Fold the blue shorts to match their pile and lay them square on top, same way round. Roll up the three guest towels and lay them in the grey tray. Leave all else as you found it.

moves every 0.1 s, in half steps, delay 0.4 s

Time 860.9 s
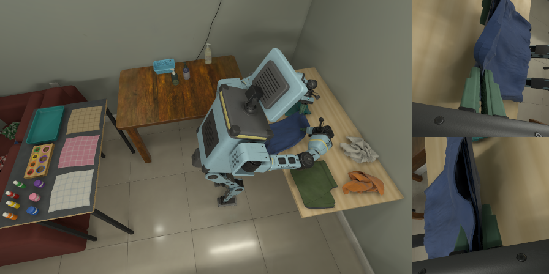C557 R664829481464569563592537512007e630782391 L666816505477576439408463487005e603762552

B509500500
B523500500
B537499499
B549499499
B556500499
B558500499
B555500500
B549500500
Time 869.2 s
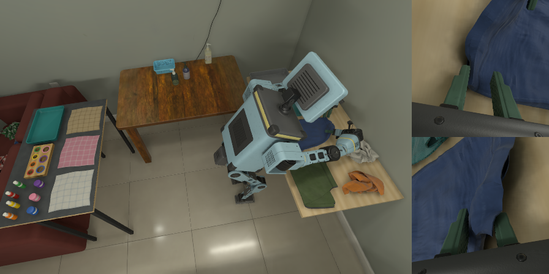C557 R718842483460567562590542512029e677792406 L725839514488580441404476487029e655787548

R497464463504500478500 L485462513502500487500
R488460468503500479500 L481462509501500489500
R483460475503500479500 L478466506501500489500
R488474487 L484480503501500492500
R495490497
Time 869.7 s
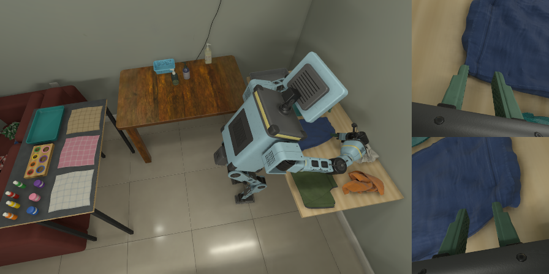C557 R723836471474572564596524512032e679793384 L725830520498582443402489486032e649785560

R500498503500498500500
hold
R500500500500500500500
B499500500
B492500500
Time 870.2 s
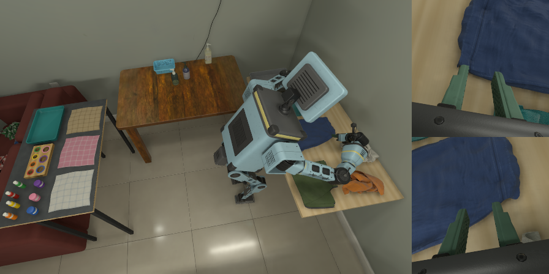C557 R720828466484574565599510512032e678792371 L720823521506583444401497486032e642783568

B478500500
B464501500
B452501500
B445501501
B443501501
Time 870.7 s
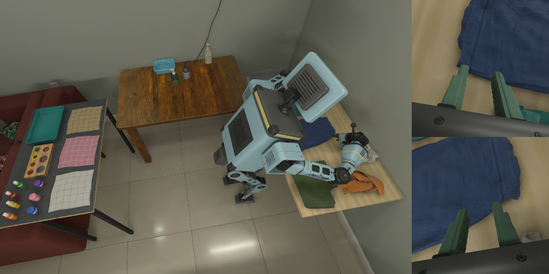C557 R719828466484574565599510513032e677792371 L720824521505582444401497486032e641783568

B446501500
B452501500
B463501500
B476501500
B491501500
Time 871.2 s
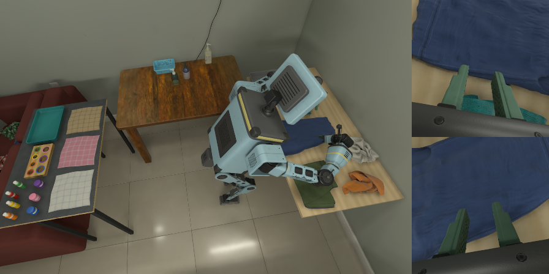C557 R693828463484574565599510513032e651792368 L693823519505582444401497486032e615783565

hold
hold
hold
hold
hold
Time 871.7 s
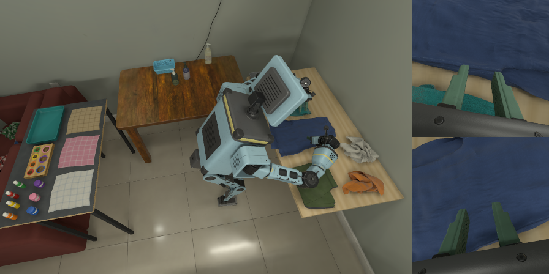C557 R675828461484574565599510513032e634792367 L675823517506582444401497486032e598783563

hold
hold
R497500500499500499500 L492504494503500500500
R493500498497500497503 L485506489507500499503
R493500495499500496500 L482510486510500499500
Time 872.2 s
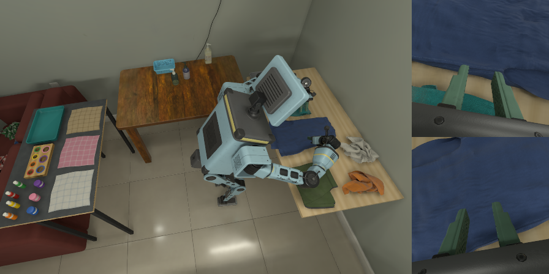C557 R676828461484574565599510513032e634792367 L676823517505582444401497486032e598783563

R493500495499500496504 L481512485511500501500
R493502495499500496500 L478514484513502502500
R492500494499500496503 L478514484513502502505
R491500492496500496500 L480518486513500499500
R492500491496498496500 L480522486513500499500
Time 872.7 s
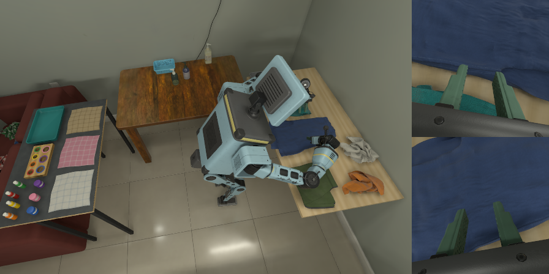C557 R675828461485575565599508513035e634792365 L674824515506585448401498486035e597783564

R492500491498498494500 L481522487514500501500
R492502491498500494505 L484524490514500501504
R492502488498500494500 L485524492514502501500
R492500488496500496500 L486524493514502501500
R492502488496500498500 L490524495511500501500
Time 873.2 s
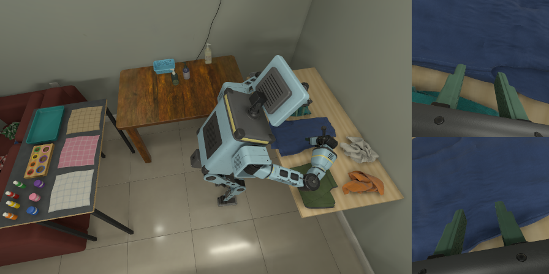C557 R672828459489577562599504513039e633791361 L667830511505591460401499486040e595784566

R492502485496500498504 L492524497506500500500
R494504484494500500500 L492526497504500502500
R494504484 L493526498506500500500
R497506484497500500500 L496524498
R497506487497500500500 L497520500503500500500
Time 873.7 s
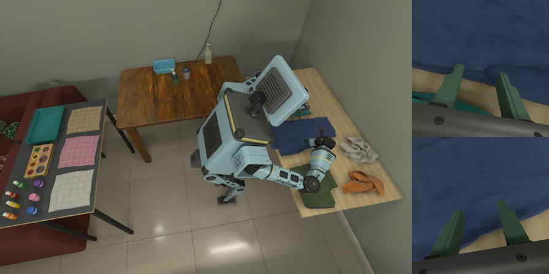C557 R670828456492579560599500513044e632791358 L664836509504595470401500487044e596784565

R498502494497500500500 L497512500
hold
hold
R500500500
hold
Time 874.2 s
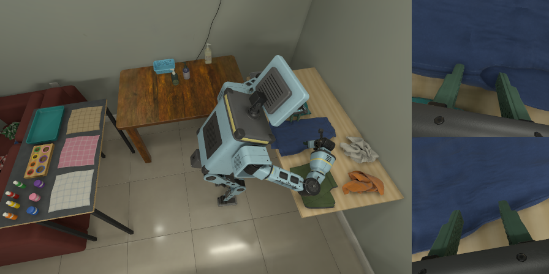C557 R669830452492581558599500513048e631790355 L662842508504597474401500487044e596787564

hold
hold
L503500500
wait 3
L500502500
L500504500
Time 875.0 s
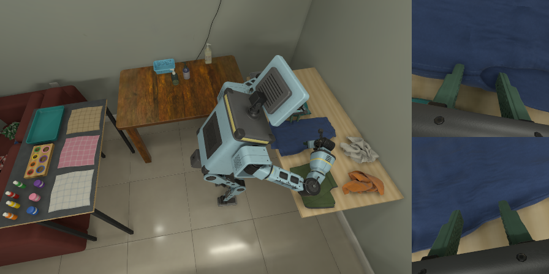C557 R669830451492582557599500513048e632790355 L663843508503597474401500487044e596787564

L501508501
L501510501
L501510501
L501510501
L501510501
hold
L500504500
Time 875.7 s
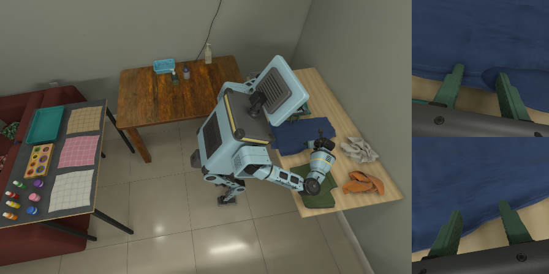C557 R669830451492582557599500513048e632790355 L663844508503597474401500487044e596787564

hold
hold
hold
L503500500500500500496
L506500500501500499491
